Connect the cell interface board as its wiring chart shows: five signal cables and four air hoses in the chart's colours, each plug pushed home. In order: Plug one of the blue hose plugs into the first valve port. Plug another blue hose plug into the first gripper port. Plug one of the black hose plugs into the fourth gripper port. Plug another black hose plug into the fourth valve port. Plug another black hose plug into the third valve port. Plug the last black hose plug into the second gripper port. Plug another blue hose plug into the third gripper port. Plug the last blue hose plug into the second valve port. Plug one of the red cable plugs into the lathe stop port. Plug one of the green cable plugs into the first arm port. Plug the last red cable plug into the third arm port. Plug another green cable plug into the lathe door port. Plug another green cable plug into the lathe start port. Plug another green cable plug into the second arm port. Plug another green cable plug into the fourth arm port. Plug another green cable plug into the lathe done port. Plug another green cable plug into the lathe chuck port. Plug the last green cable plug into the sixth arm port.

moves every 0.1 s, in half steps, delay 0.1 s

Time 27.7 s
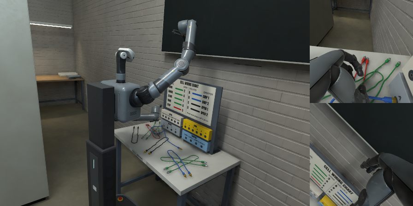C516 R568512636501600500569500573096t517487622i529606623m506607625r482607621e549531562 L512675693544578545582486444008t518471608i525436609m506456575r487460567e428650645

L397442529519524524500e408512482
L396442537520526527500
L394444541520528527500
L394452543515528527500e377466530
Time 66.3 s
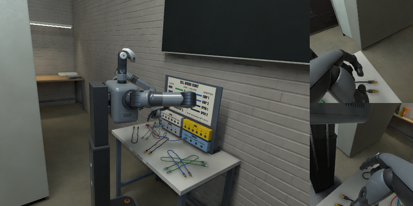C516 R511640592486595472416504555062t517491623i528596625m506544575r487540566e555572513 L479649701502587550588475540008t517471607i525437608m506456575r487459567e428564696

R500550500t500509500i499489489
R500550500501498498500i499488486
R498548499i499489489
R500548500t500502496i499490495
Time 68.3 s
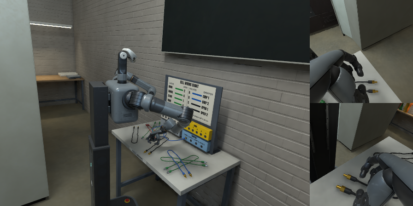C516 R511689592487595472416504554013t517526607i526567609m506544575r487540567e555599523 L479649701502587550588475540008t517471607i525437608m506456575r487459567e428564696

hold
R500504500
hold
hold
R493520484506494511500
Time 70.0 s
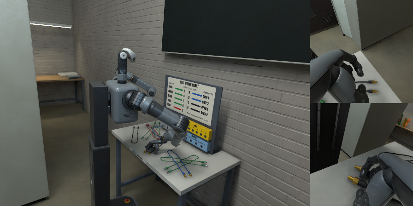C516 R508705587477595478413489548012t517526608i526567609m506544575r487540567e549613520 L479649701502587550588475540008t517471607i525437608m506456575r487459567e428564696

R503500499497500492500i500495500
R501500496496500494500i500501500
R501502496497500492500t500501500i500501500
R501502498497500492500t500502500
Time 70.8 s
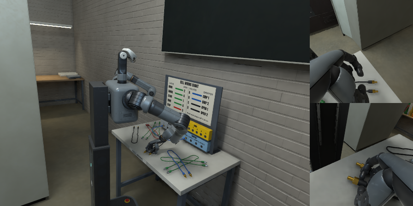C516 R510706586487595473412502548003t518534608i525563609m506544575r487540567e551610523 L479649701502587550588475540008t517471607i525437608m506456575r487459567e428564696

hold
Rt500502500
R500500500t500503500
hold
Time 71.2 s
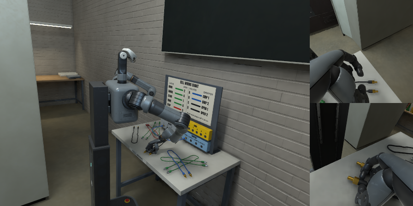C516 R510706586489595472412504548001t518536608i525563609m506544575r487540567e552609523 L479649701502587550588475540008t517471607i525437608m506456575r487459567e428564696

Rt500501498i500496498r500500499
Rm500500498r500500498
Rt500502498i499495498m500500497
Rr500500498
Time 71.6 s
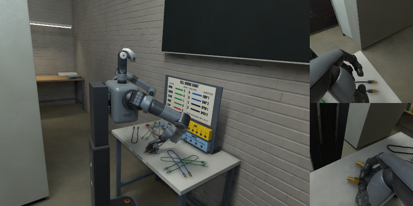C516 R510706586489595472412504548000t517537607i525561608m506544574r487540566e552609523 L479649701502587550588475540008t517471607i525437608m506456575r487459567e428564696

Rt501504499m500500498r500500498
R500496500i500496498m500500498r500501498
R500480500t502505498i500495498m500500498r500501498
R500458500t502506497
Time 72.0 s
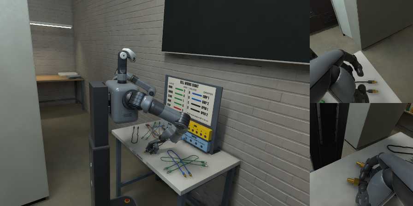C516 R510706586489595472412504548000t517537607i525561608m506544571r487541563e552609523 L479649701502587550588475540008t517471607i525437608m506456575r487459567e428564696

R501438498t502507497i500494498m500500499r500500499
R501424498500498500500i500493497m500500499r500500499
R509418499498492499500t502508496m500500499
R517414500497484501500t502509496i500492496m500500499r500500499
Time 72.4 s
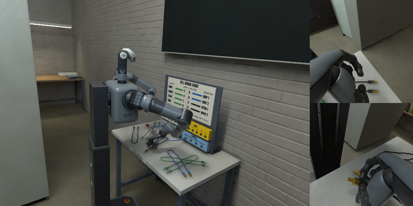C516 R510693586489595472412504548000t517538607i525560608m506544570r487541562e554601521 L479649701502587550588475540008t517471607i525437608m506456575r487459567e428564696

R531414503496472500500
R544420504494460500500t502510495i499490495m500500499r500500499
R552428503494452500500
R556436504494448500500t502511494i499489494m500500499
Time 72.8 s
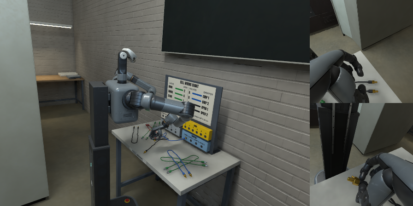C516 R517675586496595468405506529000t517538607i525560609m506544569r487541561e557590523 L479649701502587550588475540008t517471607i525437608m506456575r487459567e428564696

R556444504494448500500
R557450503494446498500t503512494i499488494m500500499r500501499
R557458503494446498500
R557466503494446498500t503513493i499487492m500501498r500500499
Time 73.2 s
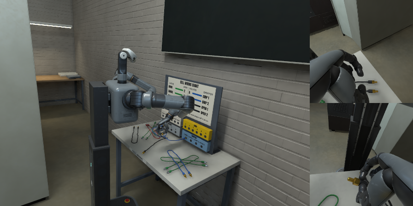C516 R530662587509593466401507491000t517538607i525560609m506544568r487541560e557582532 L479649701502587550588475540008t517471607i525437608m506456575r487459567e428564696

R559474503495446496500
R559478503495446496500t503514492i499486491r500500499e493472540
R558486501495446496500e492470538
R558492501496446494500t504515491i499485490m500500499r500501499e492476531
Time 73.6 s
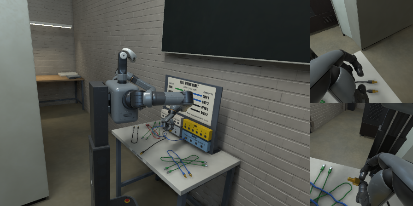C516 R543655587524592469412507452000t517538607i525560609m506545566r487542559e556577540 L479649701502587550588475540008t517471607i525437608m506456575r487459567e428564696

R559498501496446494500
R559504501498446495500t504517491i499484490r500500499
R560514500498446495500
R560520500498446493500t504518490i499483489m500500499r500500499
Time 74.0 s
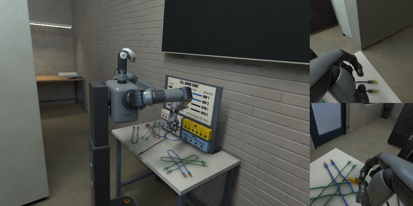C516 R556654588538590479438508422000t517538607i525560609m506545565r487543558e555572545 L479649701502587550588475540008t517471607i525437608m506456575r487459567e428564696

R558526499498446493500
R558532499500446494500
R560540500500446494500
R563544498500444494500
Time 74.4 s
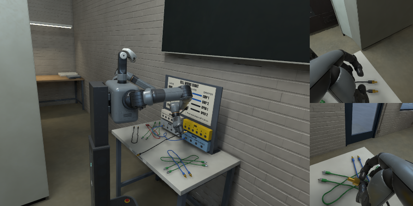C516 R569659588547588495474509404000t517539607i525560609m506545564r486542557e554570545 L479649701502587550588475540008t517471607i525437608m506456575r487459567e428564696

R561550498502444494500
R560554500502448494500
R561560502501452496500
R559566508501458496500i499482488m500500499
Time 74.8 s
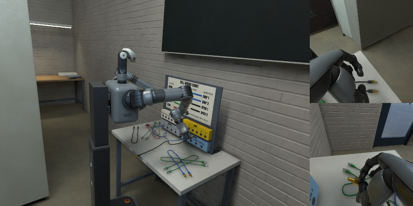C516 R583669589548586515514509401000t517539607i525560609m506545564r486542557e555571543 L479649701502587550588475540008t517471607i525437608m506456575r487459567e428564696

R551568513501470496500
R541568516501482498500
R533564519501490498500
R527560519
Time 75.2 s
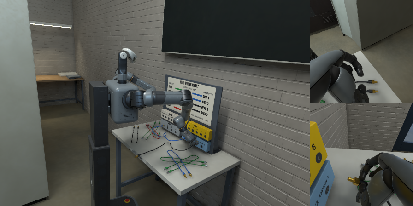C516 R594683592545586525536509407000t517538607i525560609m506545563r486542557e555579545 L479649701502587550588475540008t517471607i525437608m506456575r487459567e428564696

R521552517
R517540513
R509522505
R502508501
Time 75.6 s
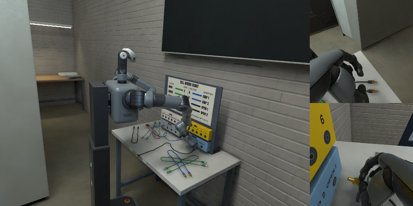C516 R599694596545585526537509408000t517538607i525560609m506545563r486542557e553589550 L479649701502587550588475540008t517471607i525437608m506456575r487459567e428564696

Rt504516491i499483489r500501499
Rt503511494i499487492
R502500501t503507496i499491494m500501499r500501499
R510506508502498501500
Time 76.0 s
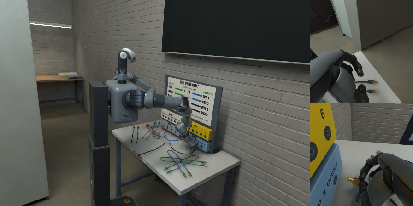C516 R599695596545585527538509408000t517538607i525560609m506545563r486543556e553590550 L479649701502587550588475540008t517471607i525437608m506456575r487459567e428564696

R518512513502496501500
R522512515502494501500m500500501r500499500
R520508514
R517504513
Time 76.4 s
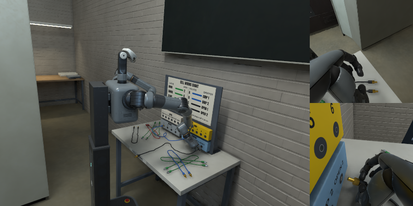C516 R603697598544585529540510409000t517538607i525560609m506546562r486544556e552593551 L479649701502587550588475540008t517471607i525437608m506456575r487459567e428564696

R515498512
R508492507507504498500
R503490503512510496500t502509496
R504486501514514497500t503511495i499489493
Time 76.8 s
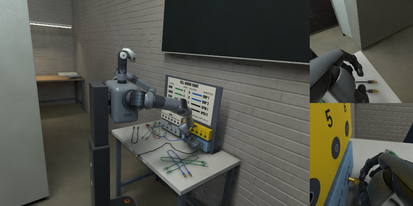C516 R605697600544585530539512409000t517538607i525560609m506546563r486543556e551594552 L479649701502587550588475540008t517471607i525437608m506456575r487459567e428564696

R503482503514514497500t504513494i499487492
R503480503515514495500t505514492i499486491
R503478503515514495500t506516490i499484490
R503484503510508497500t506519488i499482489
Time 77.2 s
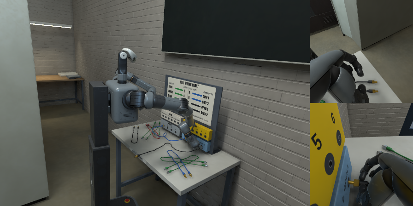C516 R606695600549580534530521407000t515538608i525560609m506546563r486543556e552593550 L479649701502587550588475540008t517471607i525437608m506456575r487459567e428564696

R504488501t506520487
hold
Ri499481488
R505492504
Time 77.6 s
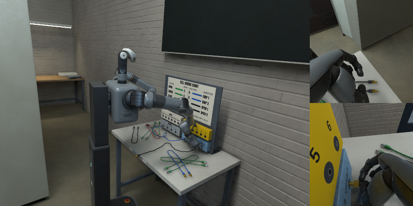C516 R606694601551579535527524407000t514538608i525560609m506546563r486543556e553592549 L479649701502587550588475540008t517471607i525437608m506456575r487459567e428564696

R509490505
R513490509
R517490513
R515492517
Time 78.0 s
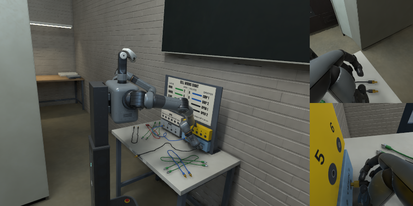C516 R607693601551579535527524407000t512539608i525560609m506546563r486543556e553592550 L479649700502587550588475540008t517471607i525437608m506456575r487459567e428564696

R512492518
R512492518
hold
R507492516
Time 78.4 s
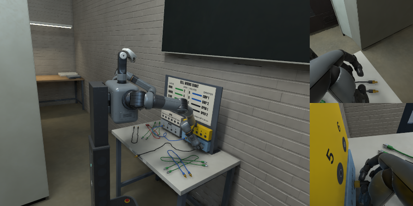C516 R608693602551579534526524406000t512539608i525560610m506546563r486543556e552594551 L479649700502587550588475540008t517471607i525437608m506456575r487459567e428564696

hold
L499502504
hold
R503494510
R500496504
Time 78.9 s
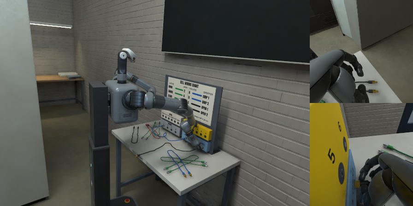C516 R608693602551579534526524406000t512539608i525560610m506546563r486543556e552594551 L479649700502586550588475540008t517471607i525437608m506456575r487459567e428564696

R497496501
R495496496 L502500501
hold
R494498498
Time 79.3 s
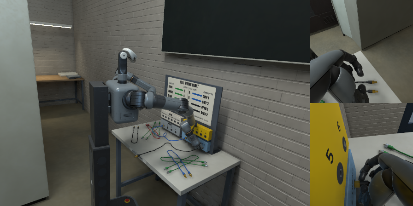C516 R608693602551578535527524407000t512539608i525560610m506546563r486543556e553593550 L479649701502587550588475540008t517471607i525437608m506456575r487459567e428564696

R494496498
R495496496
Rt508521487i498480487 L501500498
hold
Rt508520488m500499500
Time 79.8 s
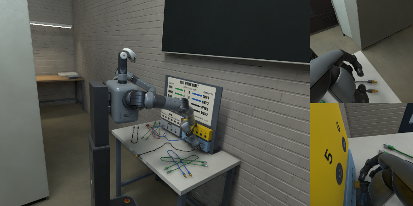C516 R608693602551578535527524407000t512539608i525559610m506546563r486543556e553593550 L479649701502587550588475540008t517471607i525437608m506456575r487459567e428564696

Rt507514490i499486490m500499503r500499503 L496498499
R494498498t506502496i500496495m500500506r500497506
Rt503492499i500504498m500498508r500499506
Rt503491500i500505499m500499508r500499506 L496498499
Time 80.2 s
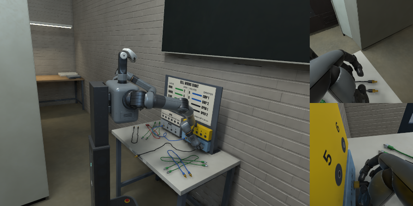C516 R608694601551578535527524407000t513538609i525559610m506545566r487541559e553593550 L479649701502587550588475540008t517471607i525437608m506456575r487459567e428564696

R497496501t503492500i500505500r500500508
R499500502t502496500m500501503r500500507 L498500499
Rt501499500i500501500r500501506
Ri500499500m500500501r500501503
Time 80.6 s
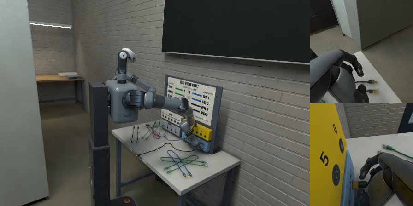C516 R607693601551578535527524407009t517529608i526564609m506544574r487540568e553592550 L479649700502587550588475540008t517471607i525437608m506456575r487459567e428564696

Ri500499500
R501498498r500500499
R501496498
R498494499
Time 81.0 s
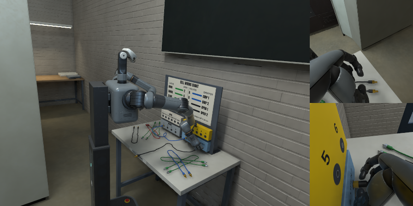C516 R607693601551578535527524407008t517529608i525563609m506544575r487541570e553592550 L479649701502587550588475540008t517471607i525437608m506456575r487459567e428564696

R495486496r500500499
R490472492r500500498
R477458481
R462448470e513440473
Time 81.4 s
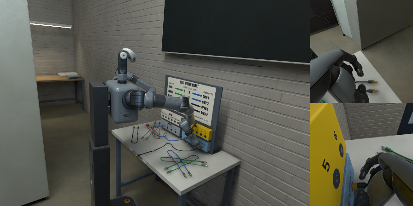C516 R606690601551578535527524407008t517529608i525563609m506544575r487541568e554589548 L479649701502587550588475540008t517471607i525437608m506456575r487459567e428564696

R447448454500502500500
R435452441500504500500
R436454426499510497500
R444452416500520496500
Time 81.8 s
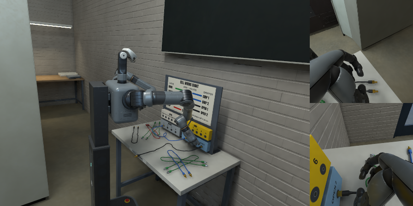C516 R595679591552578535526525407008t517529608i525563609m506544575r487540567e556575540 L479649701502587550588475540008t517471607i525437608m506456575r487459567e428564696

R453450409498530493500
R461450401500536489500
R464450398500538489500
R467450395500542489500
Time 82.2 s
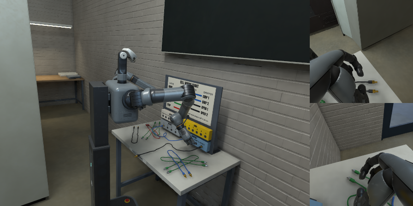C516 R585668572562574524509524403008t517529608i525563609m506544575r487540567e556566528 L479649701502587550588475540008t517471607i525437608m506456575r487459567e428564696

R470452394499544491500
R469456392498544493500
R469460392500544496500e476472424
R468466389502546501500e467476419
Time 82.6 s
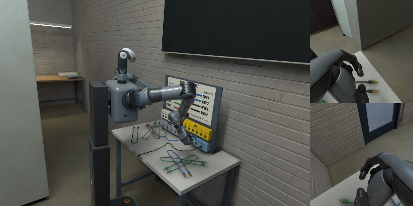C516 R578657548572570504481525405008t517529608i525563609m506544575r487540567e553559513 L479649701502587550588475540008t517471607i525437608m506456575r487459567e428564696

R468472387502546505500
R469478385505546510500e444500390
R469484385506546513500e430512381
R468490383509546516500e415518388
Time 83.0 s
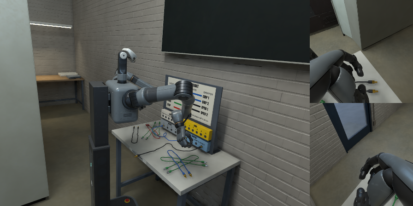C516 R570651524567572483450526417008t517529608i525563609m506544575r487540567e543556491 L479649701502587550588475540008t517471607i525437608m506456575r487459567e428564696

R470494383508546518500e408520400
R470496388507546520500
R475496405506538517500
R481496426506528511500
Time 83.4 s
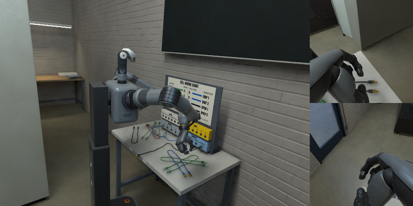C516 R562650498547582468422522441008t517529608i525563609m506544575r487540567e523560469 L479649700502587550588475540008t517471607i525437608m506456575r487459567e428564696

R490498460504516506500
hold
hold
hold
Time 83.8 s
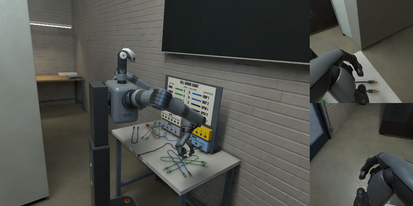C516 R559649488538586466414520453008t517529608i525563609m506544575r487540567e515561464 L479649700502587550588475540008t517471607i525437608m506456575r487459567e428564696

R500500500
hold
hold
R501500498
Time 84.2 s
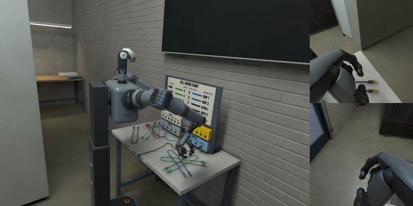C516 R559649488538586465414520453008t517529608i525563609m506544575r487540567e515561464 L479649701502587550588475540008t517471607i525437608m506456575r487459567e428564696

hold
hold
hold
B500500501
B500500511
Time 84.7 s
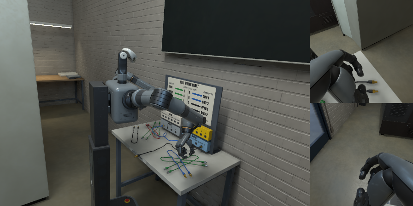C516 R560650488538586465414520453008t517529608i525563609m506544575r487540567e515561464 L479649701502587550588475540008t517471607i525437608m506456575r487459567e428564696

B500500529
R499498502 L497500503 B500500547
R500498506 B500500554
B500500548
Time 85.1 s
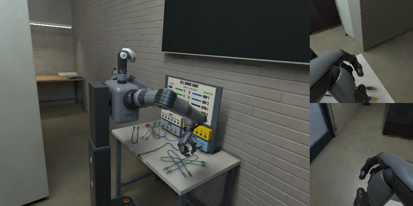C516 R565650496541586469418520447008t517529608i525563609m506544575r487540567e522561470 L469649703498586550585475546008t517471607i525437608m506456575r487459567e418564694

B500500533
R500500496
R501502492 L505498493
hold
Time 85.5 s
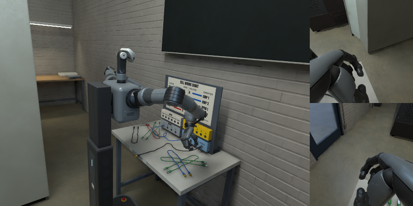C516 R572649511544586473424519438008t517529608i525563609m506544575r487540567e532561480 L453649706493587549580475555008t517471607i525437608m506456575r487459567e404564691

hold
L499500504
hold
hold
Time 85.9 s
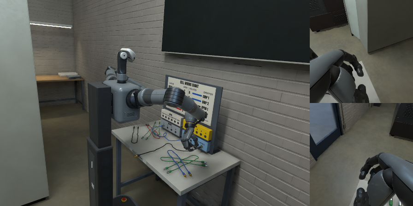C516 R571650509544586473423520439008t517529608i525563609m506544575r487540567e531561479 L455649705493587550580475555008t517471607i525437608m506456575r487459567e406564691

hold
hold
L503502497
L512508490498500495500
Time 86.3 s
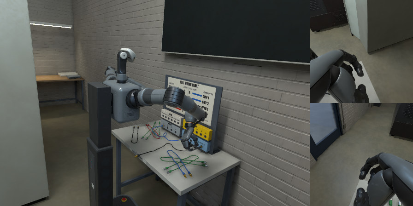C516 R571650509544586473423520439008t517529608i525563609m506544575r487540567e531561479 L455649705493587550580475555008t517471607i525437608m506456575r487459567e406564691

L527518474495500490500
L546530453493498484500e529502509
L563540432488496480500e543504512
L576546409483492476500e555508513
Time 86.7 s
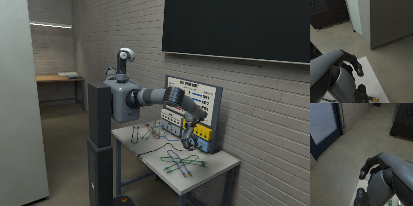C516 R571649510544586473423520439008t517529608i525563609m506544575r487540567e531561479 L461653699499588547578471556008t517471607i525437608m506456575r487459567e409565693

L582548386478486472500e562512511
L584548365475482471500e569512509
L581544345470476473500e577512506
L573538327466468478500e585512501
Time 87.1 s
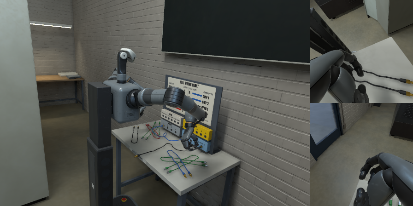C516 R571649510544586473423520439008t517529608i525563609m506544575r487540567e531561479 L479664675512593534566467567008t517471607i525437608m506456575r487459567e423567695

L561530318465462484500e590512494
L550524315465456491500e593512487
L535518319465450497500e592516478
L521514328466446504500e588516472
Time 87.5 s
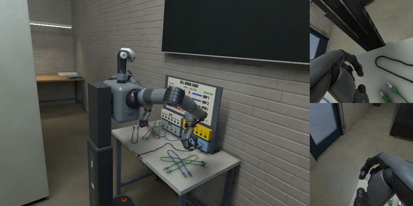C516 R571650510544586473423520439008t517529608i525563609m506544575r487540567e532561479 L493671636515598515541480589008t517471607i525437608m506456575r487459567e444569693

L510512345472444511500e586516465
L501514363477444515500e582514459
L494518382483444517500e575516456
L488522403488446519500e567516455
